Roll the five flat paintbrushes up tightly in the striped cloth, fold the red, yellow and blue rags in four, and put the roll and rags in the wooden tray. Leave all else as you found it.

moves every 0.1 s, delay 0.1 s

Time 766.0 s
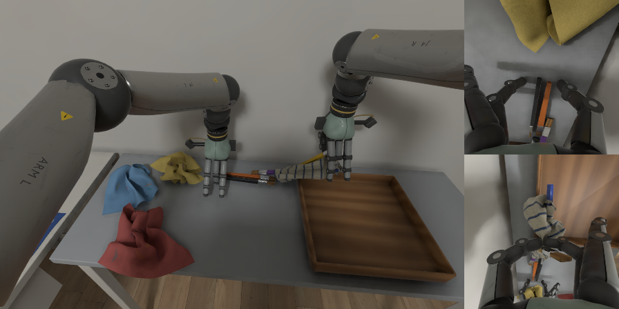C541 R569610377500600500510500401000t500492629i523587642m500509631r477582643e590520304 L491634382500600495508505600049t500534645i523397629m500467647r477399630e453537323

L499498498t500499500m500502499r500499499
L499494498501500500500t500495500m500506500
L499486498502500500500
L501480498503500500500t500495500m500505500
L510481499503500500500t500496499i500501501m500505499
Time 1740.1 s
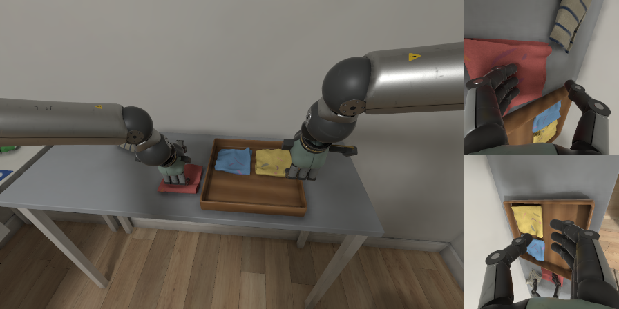C541 R544602361503587550494550413031t500475645i523522647m500523647r477523647e604512294 L461627385505579561506438579079t500549645i523453646m500453647r477453647e397538309

L499500489i500498500m500498500
L498500489r500497500
L499500489m500497500r500496500
L499500488i500497500
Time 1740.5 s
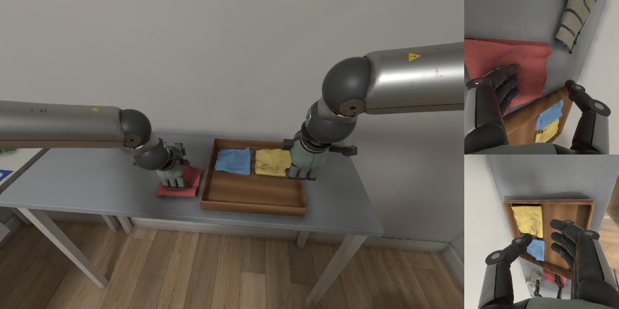C541 R544602361503587550494550413031t500475645i523522647m500523647r477523647e604512294 L460627381504579561505439579078t500549645i523453646m500453646r477454647e396538308

L499501487
L498501488m500497500
L498501488r500496499
L499501488
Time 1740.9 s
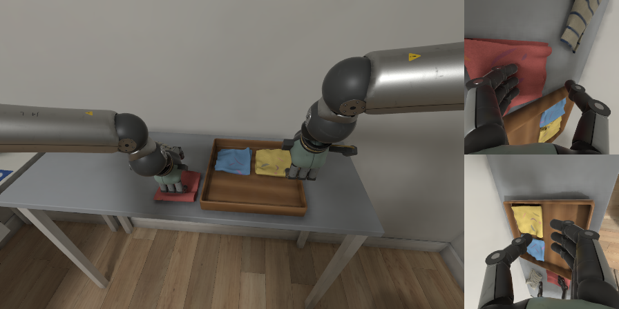C541 R544602361503587550494550413031t500475645i523522647m500523647r477523647e604512294 L460627377504579561505438579079t500549645i523453646m500453647r477453647e394538307

L499501488i500497501r500495500
L499501488m500496500
L498501488i500496500r500496500
L498501488i500496500
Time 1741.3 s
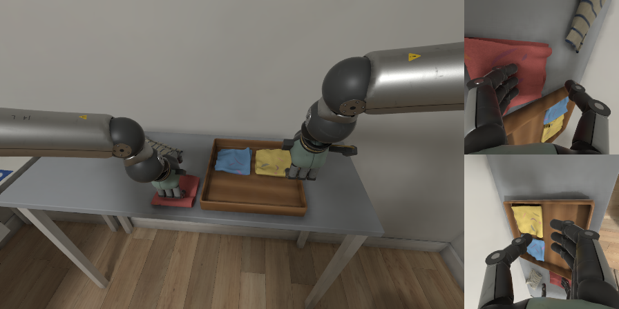C541 R544602361503587550494550413031t500475645i523522647m500523647r477523647e604512294 L459627372504579561505439579079t500550645i523453647m500452647r477452646e392538306

L499501488
L499501488e498498498
L499501487i500496500e498498498
L498501487e498500498
